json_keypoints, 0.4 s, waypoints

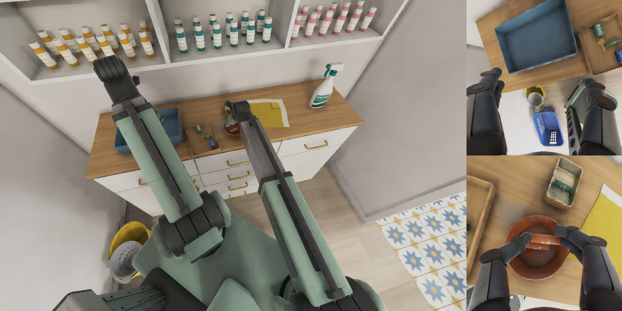R 585 377 61, 39 38 -84, 89 -38 24, 39, tips 0 -29 145, 12 22 145, -12 33 147. L 257 596 269, 16 34 -93, 42 -87 -24, 126, tips 0 75 145, 12 -74 147, -12 -74 147. Camera 19 38 747, 46 28 -84, 52 -86 0
{"right": {"points": [537.9, 331.5, 162.0, 558.9, 388.3, 54.3, 611.2, 365.7, 68.7], "thumb": [0.0, -28.6, 145.3], "index": [11.5, 21.8, 145.0], "middle": [-11.5, 32.6, 146.8]}, "left": {"points": [236.9, 555.0, 380.2, 287.5, 531.8, 251.2, 225.6, 659.3, 286.7], "thumb": [0.0, 75.1, 145.4], "index": [11.5, -74.1, 146.5], "middle": [-11.5, -74.1, 146.5]}}

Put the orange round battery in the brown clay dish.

{"right": {"points": [536.5, 331.5, 149.9, 566.1, 384.5, 44.2, 604.6, 367.6, 55.5], "thumb": [0.0, -21.5, 144.3], "index": [11.5, 22.8, 145.2], "middle": [-11.5, 21.1, 144.7]}, "left": {"points": [236.4, 555.8, 380.3, 287.2, 531.8, 251.6, 225.2, 659.5, 286.3]}}
